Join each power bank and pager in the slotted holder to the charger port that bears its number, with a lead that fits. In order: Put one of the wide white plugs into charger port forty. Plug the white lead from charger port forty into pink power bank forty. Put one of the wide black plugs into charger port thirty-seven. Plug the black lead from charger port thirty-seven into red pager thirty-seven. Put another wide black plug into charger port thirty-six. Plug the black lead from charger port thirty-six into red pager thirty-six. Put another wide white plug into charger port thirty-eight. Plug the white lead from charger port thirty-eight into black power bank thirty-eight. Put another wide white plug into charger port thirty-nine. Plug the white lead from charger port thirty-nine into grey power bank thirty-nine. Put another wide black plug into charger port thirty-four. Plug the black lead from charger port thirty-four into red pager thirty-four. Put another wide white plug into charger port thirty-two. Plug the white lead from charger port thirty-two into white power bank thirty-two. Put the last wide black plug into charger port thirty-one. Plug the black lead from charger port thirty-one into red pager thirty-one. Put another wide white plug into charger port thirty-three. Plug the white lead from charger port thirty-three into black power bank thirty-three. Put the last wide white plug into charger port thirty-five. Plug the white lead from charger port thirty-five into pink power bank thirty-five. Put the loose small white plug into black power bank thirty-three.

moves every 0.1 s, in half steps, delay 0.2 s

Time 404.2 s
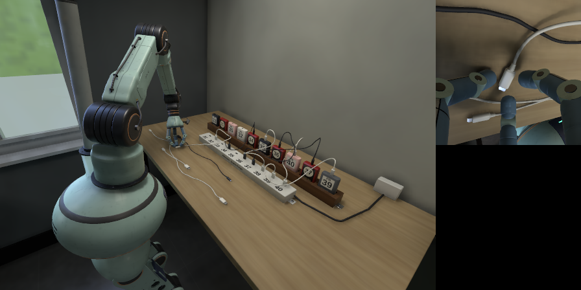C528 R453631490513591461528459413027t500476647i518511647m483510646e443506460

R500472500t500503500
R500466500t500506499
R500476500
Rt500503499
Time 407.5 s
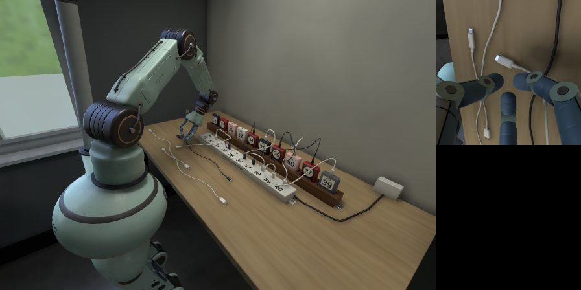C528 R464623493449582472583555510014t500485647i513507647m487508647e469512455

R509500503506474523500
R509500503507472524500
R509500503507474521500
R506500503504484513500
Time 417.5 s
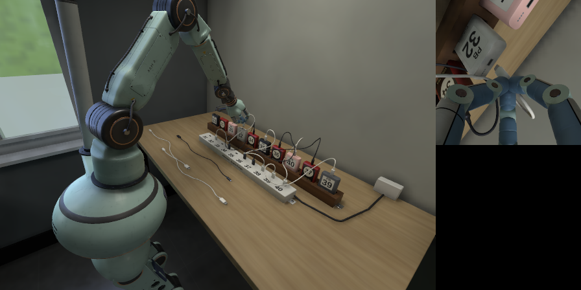C528 R540599499547576544556435552000t500493646i507504646m493503646e472487428

R500506500
R500506500
hold
hold
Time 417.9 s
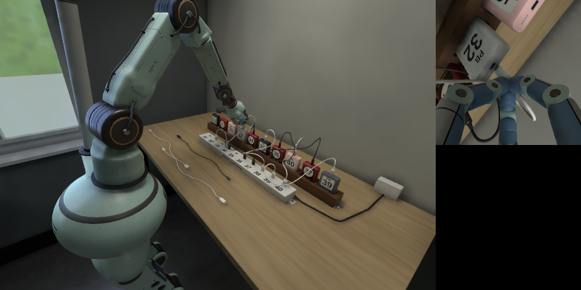C528 R540601499548576544556435552000t500493646i507504646m493503646e472488428

hold
R500498500
R499494499
R497492497
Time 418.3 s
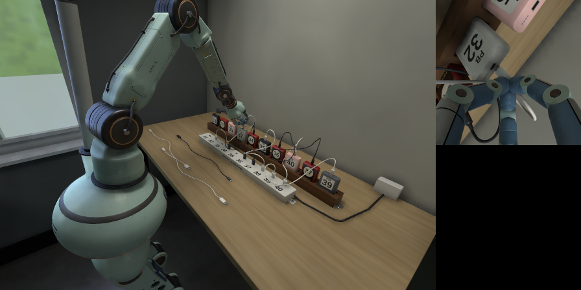C528 R540601499548576544556435552000t500493646i507504646m493504646e472488428

R496496496
R496498499
hold
hold
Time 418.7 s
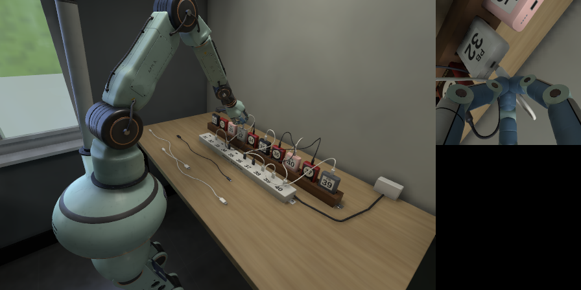C528 R539600498547576544556435552000t500493646i507504646m493504646e471487427

hold
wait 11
R500502497
R499502496
R499504496
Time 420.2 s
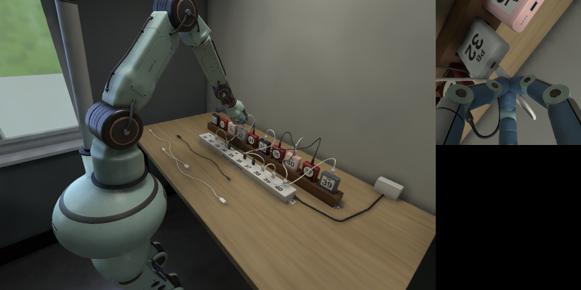C528 R539600498547576544556435552000t500493646i507504646m493504646e471487427

R499504499
R500506500
R500506500
R500504500
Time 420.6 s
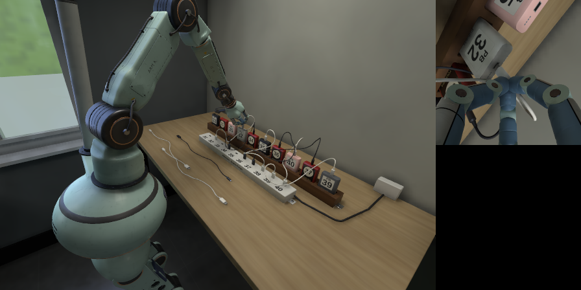C528 R539600498548576544556435552000t500493646i507504646m493504646e471487427

hold
hold
R500504500
R500506500
R499508499
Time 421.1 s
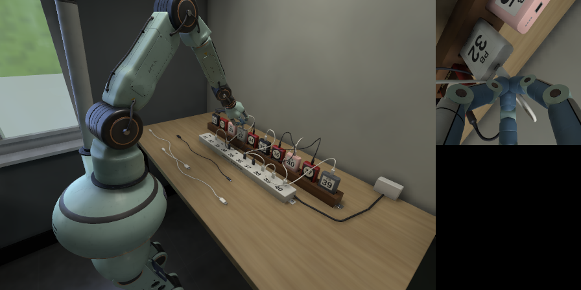C528 R539601498548576544556435552000t500493646i507504646m493504646e472487428

R497512497
R497516497m507496496
R499520499i493495496
R500522497
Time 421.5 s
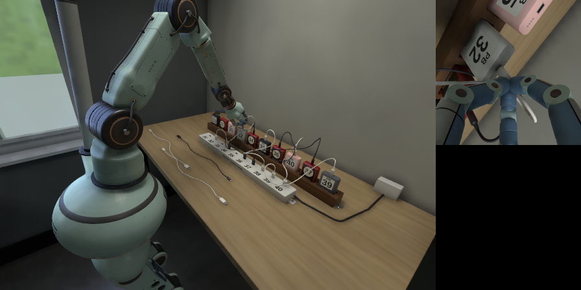C528 R538602497548576544556435551000t500494646i507505646m493505647e472487428

R500520497
R500522497
R500524497
R500524500t500503499
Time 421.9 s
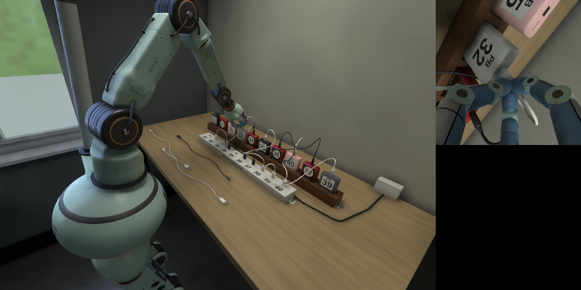C528 R538603497548575545555434551001t500496645i507508647m492507647e472488428

R499522501
R501522504
R503520506
R503518503
